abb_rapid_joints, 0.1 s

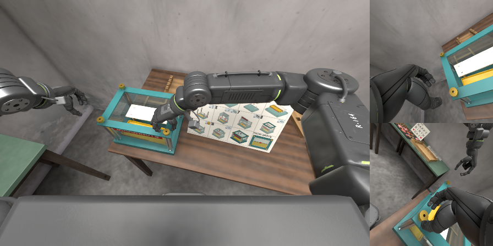R joints 80 27 -91 118 79 -52 2, 361 69 234, -1 1 -100, 0 100 1, 34, tips 13 16 104, 20 63 105, 6 63 106, -8 34 53, -18 34 48. L joints 64 96 -65 136 62 -64 55, 409 353 291, 0 0 -100, -99 -12 0, 34, tips 13 -16 105, 20 -62 105, 5 -63 105, -8 -34 56, -19 -34 49. Torso joints 787. Base. Head 0 58. Camera 121 2 663, 52 0 -85, 0 -100 0
T_ROB_R: MoveAbsJ [80.4,26.7,-91.1,118.1,79.4,-51.6,1.7], vmax, fine, tool0;
T_ROB_R: g_MoveTo 34.4;
T_ROB_R: Set_thumb [12.6,15.9,104.5];
T_ROB_R: Set_index [19.8,62.7,105.4];
T_ROB_R: Set_middle [5.5,63.1,105.5];
T_ROB_R: Set_ring [-8.1,34.2,53.1];
T_ROB_R: Set_little [-18.4,33.8,47.7];
T_ROB_L: MoveAbsJ [64.3,96.3,-65.3,135.9,61.7,-63.7,54.9], vmax, fine, tool0;
T_ROB_L: g_MoveTo 33.8;
T_ROB_L: Set_thumb [12.8,-16.0,104.7];
T_ROB_L: Set_index [20.0,-62.3,105.0];
T_ROB_L: Set_middle [5.0,-62.6,104.9];
T_ROB_L: Set_ring [-8.5,-33.6,55.6];
T_ROB_L: Set_little [-18.5,-33.8,49.0];
Set_torso [787.4];
Set_base [0.0,0.0,0.0];
Set_head [0.0,58.3];

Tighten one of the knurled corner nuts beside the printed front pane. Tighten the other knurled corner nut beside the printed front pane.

T_ROB_R: MoveAbsJ [80.2,25.4,-89.8,113.6,91.1,-53.6,-16.8], vmax, fine, tool0;
T_ROB_R: g_MoveTo 34.8;
T_ROB_R: Set_thumb [12.7,15.7,104.5];
T_ROB_R: Set_index [19.7,62.3,105.4];
T_ROB_R: Set_middle [5.6,63.2,105.5];
T_ROB_R: Set_ring [-8.0,33.9,54.3];
T_ROB_R: Set_little [-18.0,33.3,48.1];
T_ROB_L: MoveAbsJ [61.0,89.6,-68.1,137.9,48.9,-71.9,73.3], vmax, fine, tool0;
T_ROB_L: Set_thumb [12.9,-16.1,104.7];
T_ROB_L: Set_index [19.9,-61.5,105.0];
T_ROB_L: Set_middle [5.0,-63.1,104.9];
T_ROB_L: Set_ring [-8.5,-33.6,55.7];
T_ROB_L: Set_little [-18.4,-34.2,48.4];
Set_base [0.1,-0.1,0.0];
